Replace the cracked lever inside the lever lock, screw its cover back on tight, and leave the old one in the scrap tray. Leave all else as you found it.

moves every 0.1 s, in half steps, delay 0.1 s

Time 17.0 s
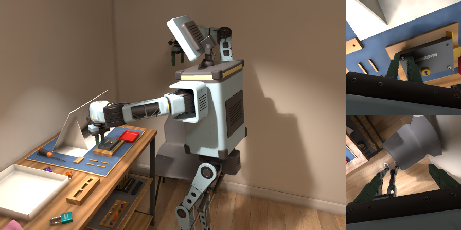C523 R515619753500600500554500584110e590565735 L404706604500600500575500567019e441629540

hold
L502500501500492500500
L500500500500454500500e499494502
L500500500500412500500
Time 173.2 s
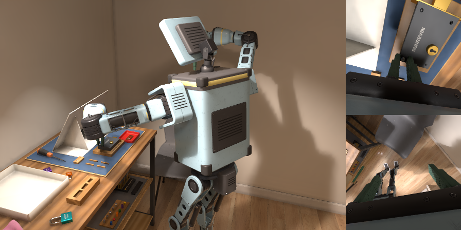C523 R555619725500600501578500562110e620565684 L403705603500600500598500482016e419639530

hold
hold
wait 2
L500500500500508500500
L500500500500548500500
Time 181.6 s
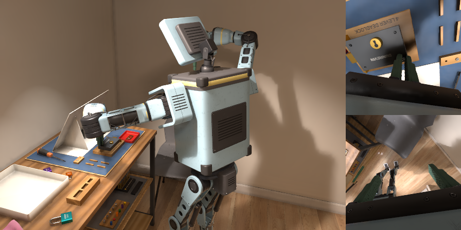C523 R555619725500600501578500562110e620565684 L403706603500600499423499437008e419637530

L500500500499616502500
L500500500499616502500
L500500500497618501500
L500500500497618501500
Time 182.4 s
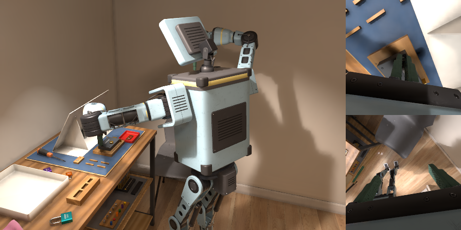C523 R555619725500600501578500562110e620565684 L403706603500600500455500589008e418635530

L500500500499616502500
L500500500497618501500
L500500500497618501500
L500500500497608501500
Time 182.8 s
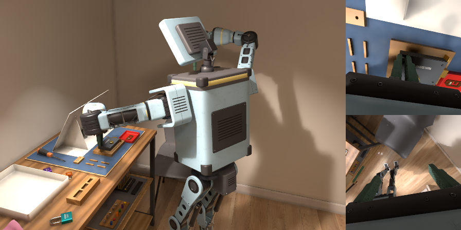C523 R555619725500600501578500562110e620565684 L403706603499600500541500591008e418634530

L500500500497594501500
L500500500500566500510
L500500500500530500508
hold
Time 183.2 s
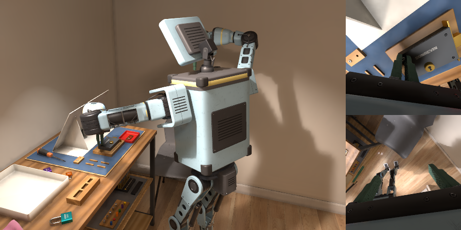C523 R555619725500600501578500562110e620565684 L403706603500600500590500544010e418634530

hold
L500500500500472500500
L500500500500426500500e500496500
L500500500501396498500
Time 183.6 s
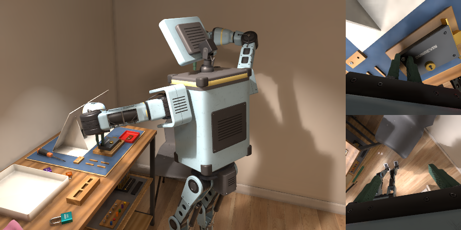C523 R555619725500600501578500562110e620565684 L403706603500600500587500548016e418634530

L500498500503388499500
L500502500503388499500
L500500500500386500500
L500500500501384498500
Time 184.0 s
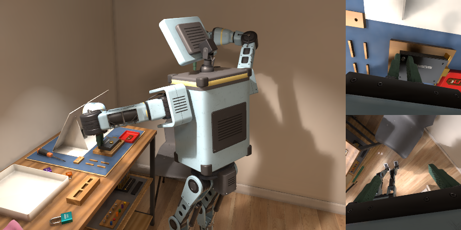C523 R555619725500600500578500562110e620565684 L403706603500600500524500597016e418634530

L500500500503384499500
L500500500503382499500e500498500
L500500500501382498500
L500500500501384498500
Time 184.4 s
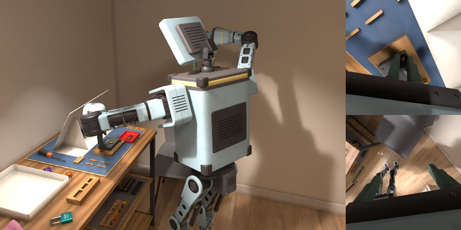C523 R555619725500600501578500562110e620565684 L403706603500600500439500580016e418635530

L503502499500384500500
L500500500500384500500
L500498500503384499500
L500500500503384499500e499498497
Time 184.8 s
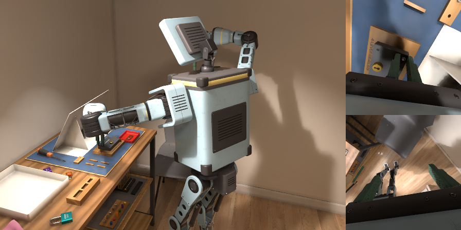C523 R555619725500600501578500562110e620564684 L403706603500600499400500503016e419636531

L500500500500384500500
L500500500500382500500
L500500500503382499500
L500500500503384499500
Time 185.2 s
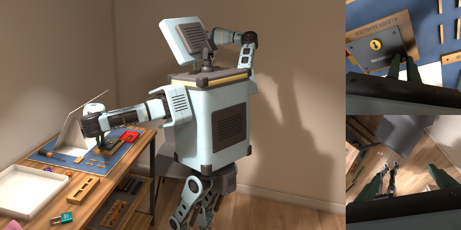C523 R555619725500600501578500562110e620565684 L403706603500600499435500424016e419637530

L500500500501384498500
L500500500501384498500
L500500500500384500500e500498500
L500500500500384500500
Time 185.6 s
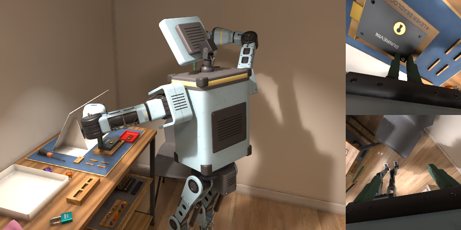C523 R555619725500600501578500562110e620565684 L403706603500600500519500402016e419638530

L499500502503384499500
L500502500503390499500
L500500500501404498500
L500500500501430498500
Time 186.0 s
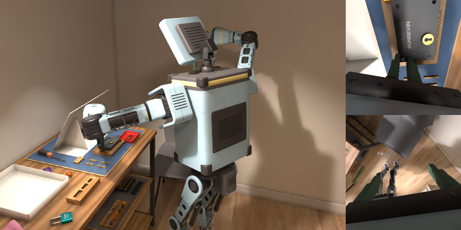C523 R555619725500600500578500562110e620565684 L403706603500600500587500451016e419639530

L500500500500466500500
hold
hold
hold
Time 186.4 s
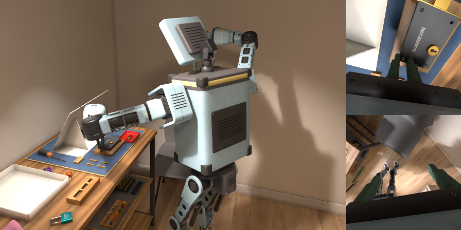C523 R555619725500600501578500562110e620565684 L403706603500600500598500481016e419639530

L500500500500500500484
hold
hold
hold
hold
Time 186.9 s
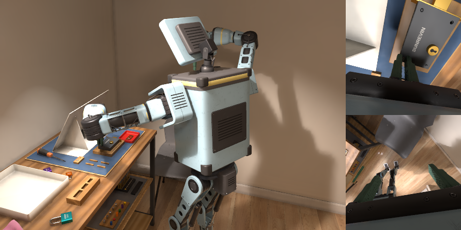C523 R555619725500600501578500562110e620565684 L403705603500600500598500481007e419639530

hold
L500500500500522500500
L500500500500570500500
L500500500497604501500
L500500500499614502500e496488503
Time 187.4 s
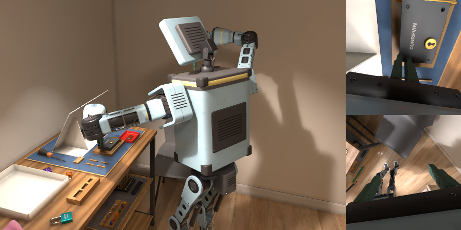C523 R555619725500600501578500562110e620565684 L403705603500600500586500448007e419639530

L500500500499616502500
L500500500499616502500
L500500500499616502500
L500500500499616502500
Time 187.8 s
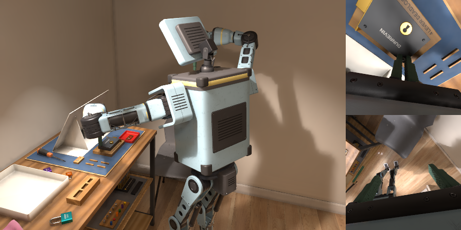C523 R555619725500600501578500562110e620565684 L403706603500600500514500401007e419637530

L499500502499618502500
L499500502499618502500
L499500502499616502500
L499500502499616502500
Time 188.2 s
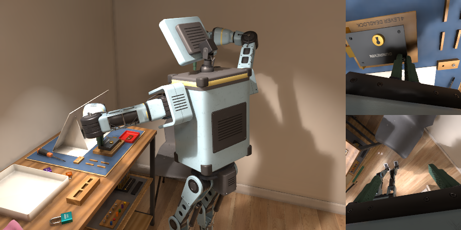C523 R555619725500600501578500562110e620565684 L403706603500600500432500427007e419637530

L499500502499616502500e497490501
L499500502499616502500
L499500502499616502500
L499500502499614502500
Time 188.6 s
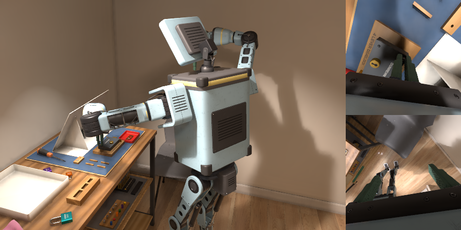C523 R555619725500600501578500562110e620565684 L403706603500600500400500507007e418635530

L501500503499612502500
L501500503499612502500
L502500501497610501500
L502500501497610501500
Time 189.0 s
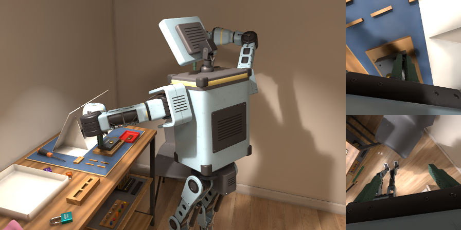C523 R555619725500600501578500562110e620565684 L403706603499600500440499580007e418635530

L502500501498612499500e499490502
L502500501498612499500
L502500501497612501500
L502500501499612502500
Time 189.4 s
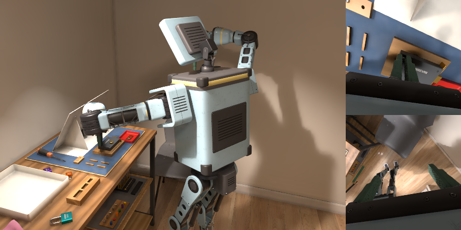C523 R555619725500600501578500562110e620564684 L403706603500600500521500598007e418634530

L502500501498612499500
L501500498497602501500
L501500498499584502510
L501500498500548500508
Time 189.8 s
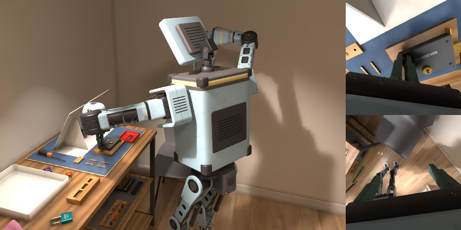C523 R555619725500600501578500562110e620564684 L403706604500600500585500553008e418634531

L500500500500516500500
hold
L500500500500492500500
L500500500500450500500
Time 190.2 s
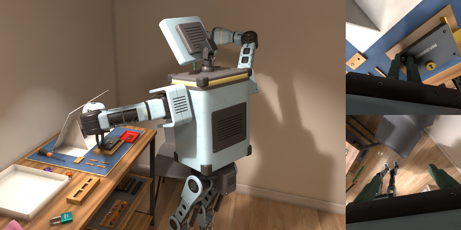C523 R555619725500600501578500562110e620564684 L403706603500600501591500541015e418633530

L500500500501406498500
L500500500501388498500e499498502
L500500500501384498500
L500498500503384499500
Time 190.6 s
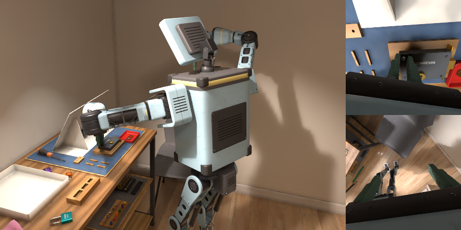C523 R555619725500600501578500562110e620564684 L403706603500600500544500590015e418634530

L500500500503386499500
L500500500501386498500
L500500500501384498500
L500500500503384499500
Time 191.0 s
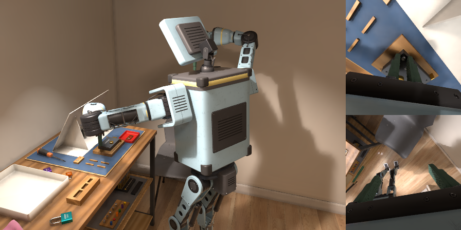C523 R555619725500600501578500562110e620564684 L403706603500600500458500591015e418635530

L500500500503384499500e498498499
L500500500501384498500
L500500500501384498500
L500500500500386500500
